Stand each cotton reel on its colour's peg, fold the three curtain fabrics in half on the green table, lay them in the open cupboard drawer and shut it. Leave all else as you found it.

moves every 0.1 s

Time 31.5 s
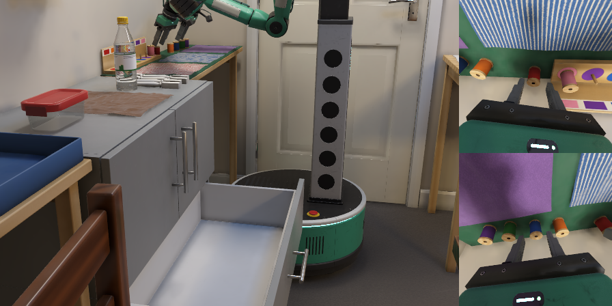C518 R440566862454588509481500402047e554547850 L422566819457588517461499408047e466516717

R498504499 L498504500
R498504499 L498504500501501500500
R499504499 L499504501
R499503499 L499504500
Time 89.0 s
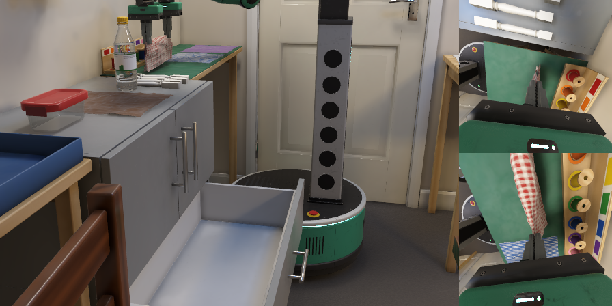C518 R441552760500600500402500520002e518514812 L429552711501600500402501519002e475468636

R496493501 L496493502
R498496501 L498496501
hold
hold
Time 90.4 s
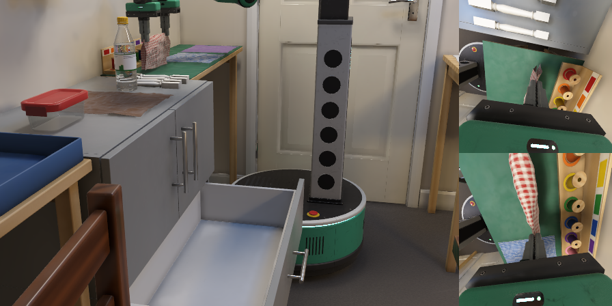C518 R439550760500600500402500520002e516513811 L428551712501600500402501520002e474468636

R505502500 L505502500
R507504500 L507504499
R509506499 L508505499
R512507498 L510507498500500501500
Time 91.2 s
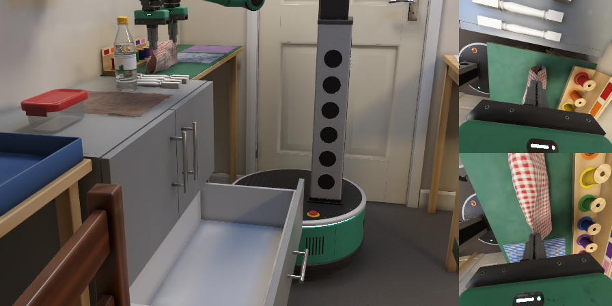C518 R447557759500600500402500520002e523517812 L435557710500600500402500520002e478470634

R512509498 L512509498
R513510498e507503504 L512509498
R512510499e506503504 L512510498
R512510499 L512510498
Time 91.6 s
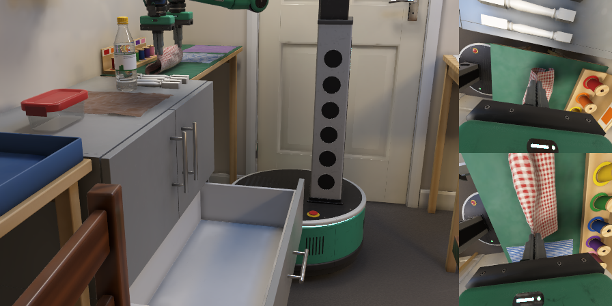C518 R452562758500600500402500520002e526519813 L440562709500600500402500519002e480471633

R512510498 L512509498
R512509498 L512509498
R512509498 L512510498
R512510498 L511509498
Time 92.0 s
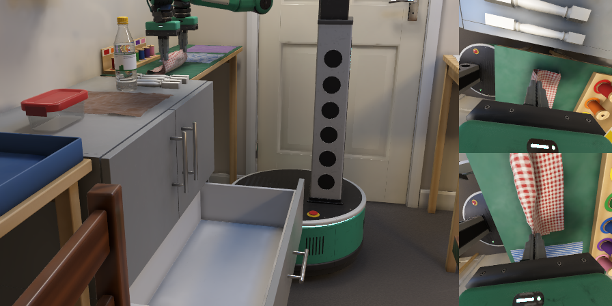C518 R457566757500600500402500520002e531521813 L445567708500600500402500519002e482473632

R512510499 L512509498
R512510499 L512509499
R512510498 L512509499
R512509498 L512509498e502501499
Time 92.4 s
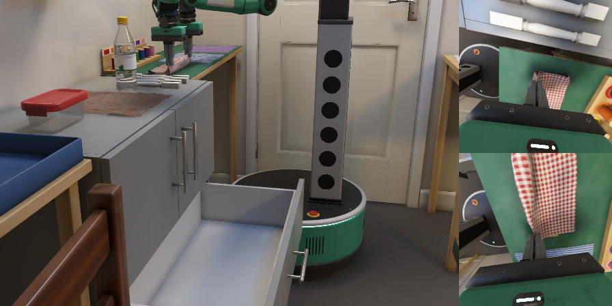C518 R461571756500600500402500520002e535522813 L450571707500600500402500519002e484474632

R512509498 L512510497
R513509498 L512509498
R513509498 L513508499
R512507498 L512506498
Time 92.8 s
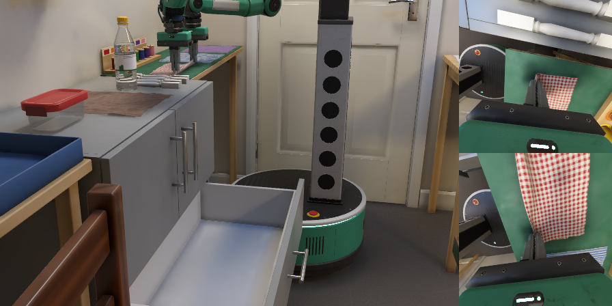C518 R467575755500600500402500520002e539523813 L454575706500600500402500519002e485475631

R510505498 L510505498
R507503499 L508504499
R506502500e500501503 L506502500
R504501500
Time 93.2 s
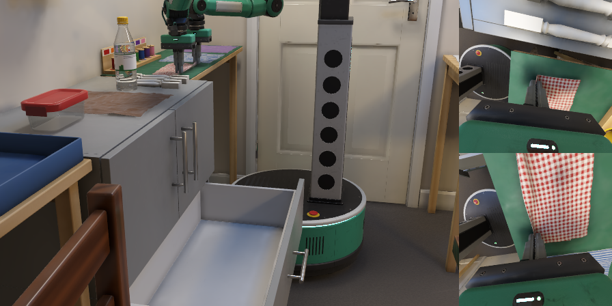C518 R469577754500600500402500520002e542524814 L457577706500600500402500520002e487476630

L502500501
hold
hold
R502499501500500500510 L502499500501500500510
R503500501500500500519 L502499500501500500519
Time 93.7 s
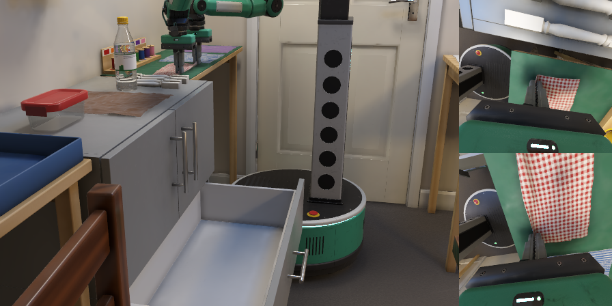C518 R469577754500600500402500520011e542524814 L457577706500600500402500520012e487476630

R504500500 L504499500
R506499499500500500509 L506498500499500500509
R507499499 L507499499
R507499500 L507499499
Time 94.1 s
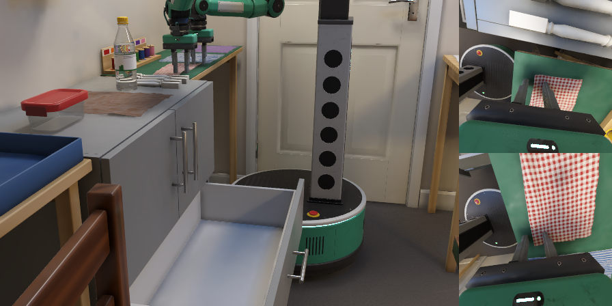C518 R471577754500600500402500520030e543525814 L459577705500600500402500520030e488476630

R505499500 L506499499
R504499500 L504499500
hold
hold
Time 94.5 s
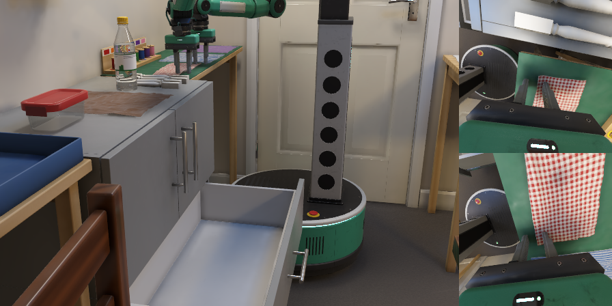C518 R473577754500600500402500520030e544525814 L461577705500600500402500519030e488476629

hold
R501493501 L501492501
R501485501 L501485501
R501477500 L501477500
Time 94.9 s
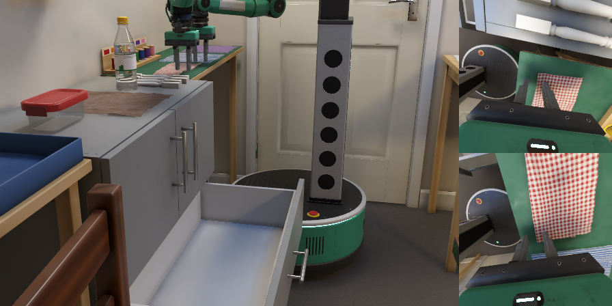C518 R473573754500600500402500520030e544525814 L461573705500600500402500519030e488475628

R501472502499499500503 L501472502500500501503
R500470512e496499509 L501470512
R500472524e497500517 L500472524
R499483535e501501523 L499482536
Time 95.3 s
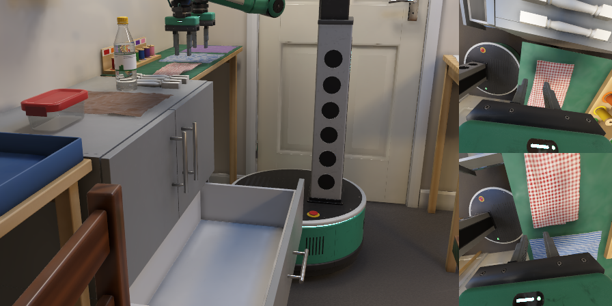C518 R472561760500600499402500519033e544525818 L460561712499600500402499519033e486472628

R499494542500500500504e504501527 L498493542500500500504
R499499544e506500528 L499498544
R499500544e506499528 L500499543
R499500544e506498528 L499499543
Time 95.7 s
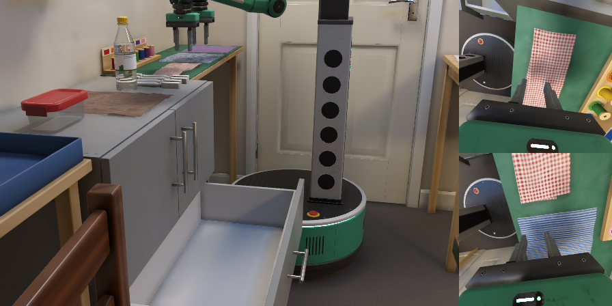C518 R471561779500600499402500519037e546525830 L459561730499600500402499519037e479480641

R499499544500500500505e506498528 L499499544500500500505
R499499544e506497528 L499499544
R499499544e506496528 L499499544
R500500544e507495527 L499499544e486510540
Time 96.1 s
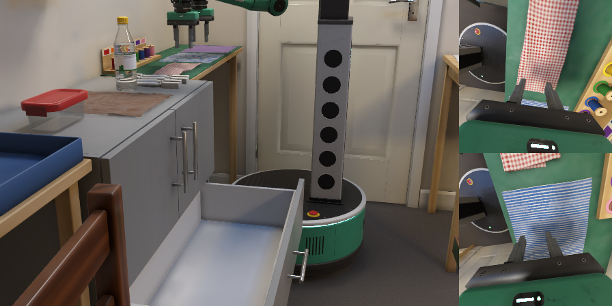C518 R470561798500600499402500519042e549524843 L457561749500600500402500519042e472487657

R500500544501500500505e507494526 L499499543500500500505
R499499544e506493526 L499498543
R499499542e506493525 L499498543
R499499537e505493522 L499499538
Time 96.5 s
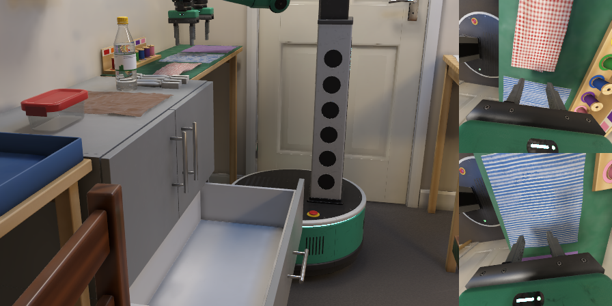C518 R468561817500600500402500519047e552521854 L456560768500600500402500520047e467490675

R500499532 L499499532
R500499524 L500499523
R500500516500500500503 L500499516501500501503
R500499507 L500499507
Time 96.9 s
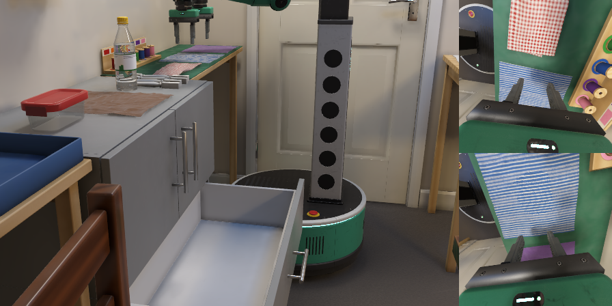C518 R468561826500600500402500519050e554519860 L456560778499600500402499519050e466492685

R501499502
L501499499
hold
hold
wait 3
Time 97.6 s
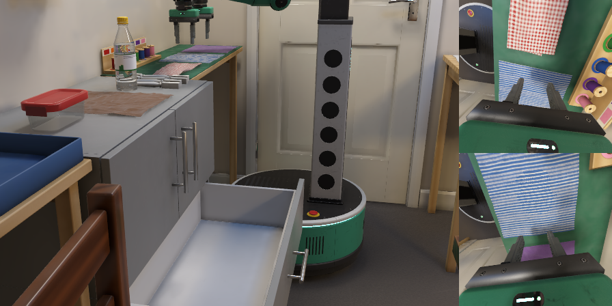C518 R468561827500600500402500519050e554519861 L456560778499600500402499519050e466492686

R501499498 L500500498
hold
hold
R500500499 L501499499
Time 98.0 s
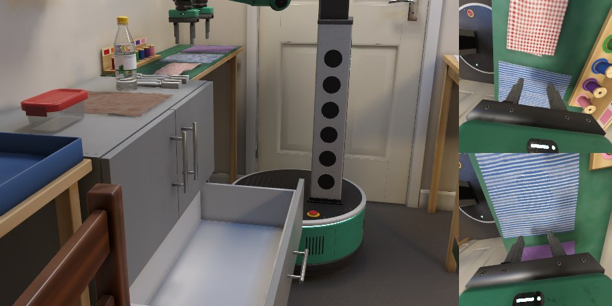C518 R468561826500600500402500519050e554519860 L455560777499600500402499519050e466492685

hold
hold
R501502500 L501503500
R501506500 L501507501
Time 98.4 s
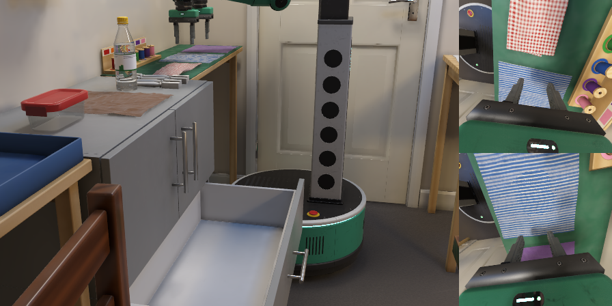C518 R468561826500600500402500519050e554519860 L455561777499600500402499519050e466492685

R501511501 L501511501
R501515501 L500515501500499499500
R501519501 L500519502
R501520501 L500521502500500500500
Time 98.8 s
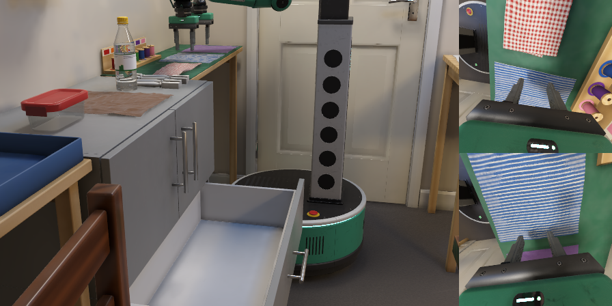C518 R468568827500600500402500519050e555519859 L455568778500600500402500519050e467494687

R501519502500501501500 L501520502
R500516502 L501517502
R500512501 L501513501
R501508500 L501509500
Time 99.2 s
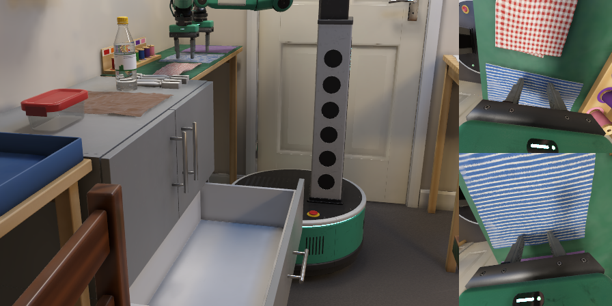C518 R467575828500600500402500520050e556520858 L455575779500600500402500519050e470497690

R501504499 L501504500500500500500
hold
hold
hold
L500500500
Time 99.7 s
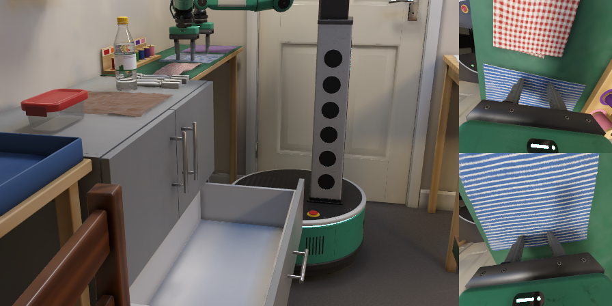C518 R468577828499600500402500520050e557520858 L455577779500600500402500519050e470497690

R501501500 L500501500
R501502500 L501502499
R501502499 L501502499
R501502499 L501502499
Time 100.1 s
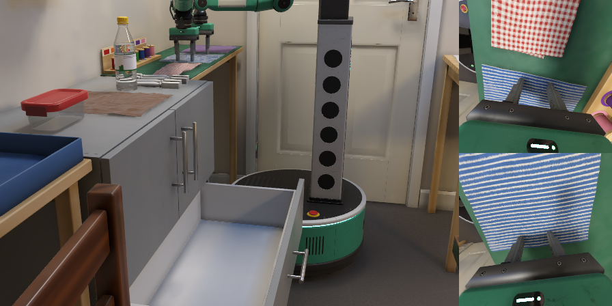C518 R468578828500600500402500520050e557520858 L455578779500600500402500519050e470498691

R501502499 L501502499
R501501500 L501502499
R500501500 L501503499
R500502500500500500494 L501503499500500500496
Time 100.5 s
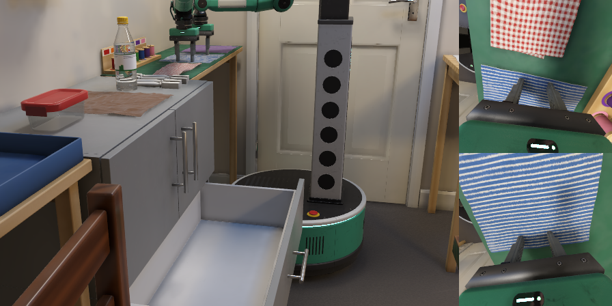C518 R468578828500600500402500520047e557520858 L455578779500600500402500519050e470498691

hold
R500502500 L501502499499500499497
hold
R500502500500500500496 L502502499500500499497
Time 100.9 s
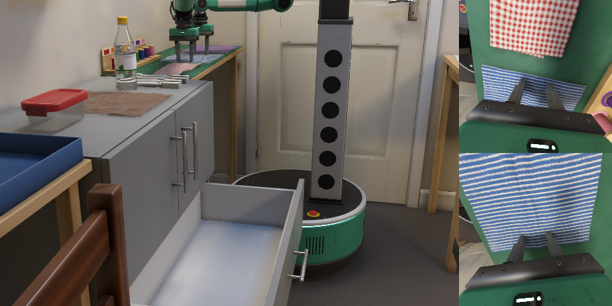C518 R468578828500600500402500520041e556520857 L455578779500600500402500519042e470498691

hold
hold
hold
R501501500500500500496 L502503499499500499495
hold
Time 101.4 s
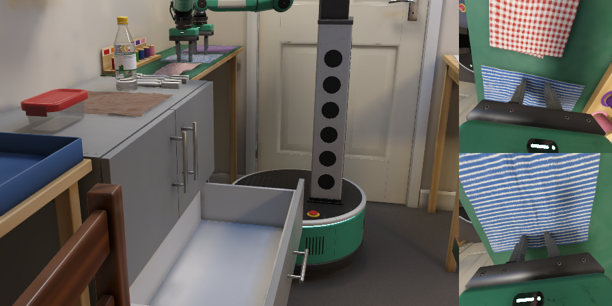C518 R467578828500600500402500520037e556520857 L455578779500600500402500519037e470498691

R501502500 L503502499
hold
R501502499500500500496 L502502499500500499496
hold
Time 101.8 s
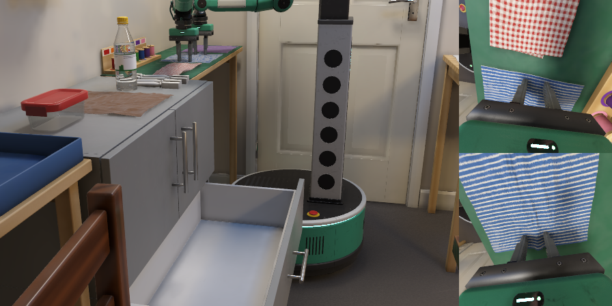C518 R467578828500600500402500520034e556520857 L455578780500600500402500519034e470498691

L503503499
hold
R502502500500500500495 L503502499500500499495
hold
hold
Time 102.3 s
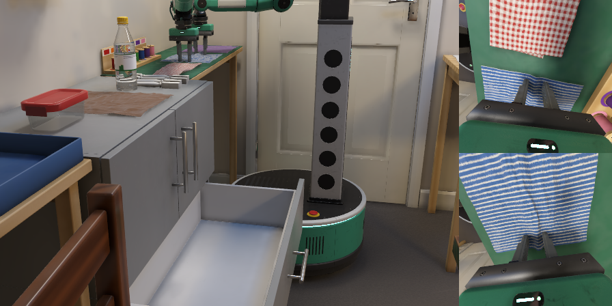C518 R467578828500600500402500520029e556520857 L455578780500600500402500518029e470498691

L503503499
R501502500500500500496 L503503499499501499496
hold
L503503498500500499500
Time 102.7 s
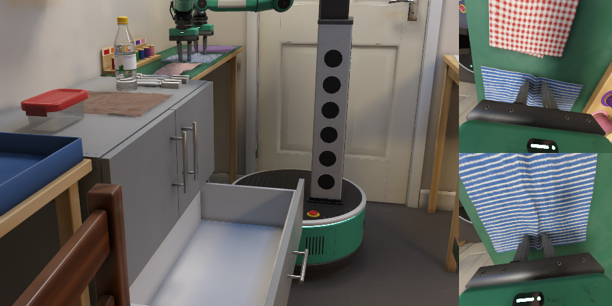C518 R468578828500600499402500520026e556520857 L455578780500600500402500519026e470498691

hold
R501502500501500500495 L503502499500500499495
hold
L502503499
hold
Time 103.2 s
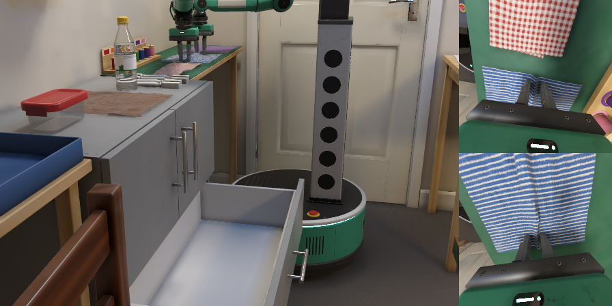C518 R468578828500600500402500520022e556520857 L455578780500600500402500519022e470498691

R501502500500500500496 L502503499499500499496
L502502499
hold
hold
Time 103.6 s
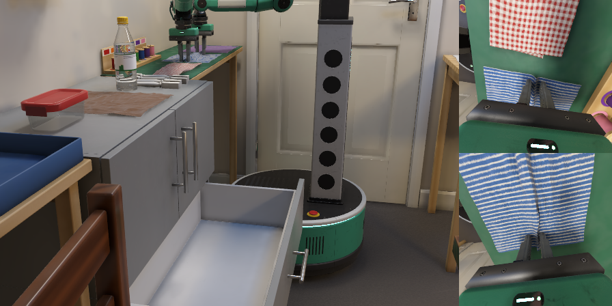C518 R468578828500600500402500520018e556520857 L455578780500600500402500519018e470498691

R501502500500500500495 L503503498500500500495
hold
hold
hold
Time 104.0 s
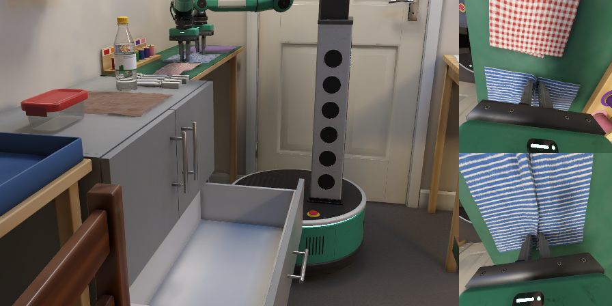C518 R467578828500600500402500520014e556520857 L455578780499600500402499519013e470498691

R501502500500500500493 L502503498500500499493
R501502500500500500493 L502502498500500499493
L502503498499500499495
hold
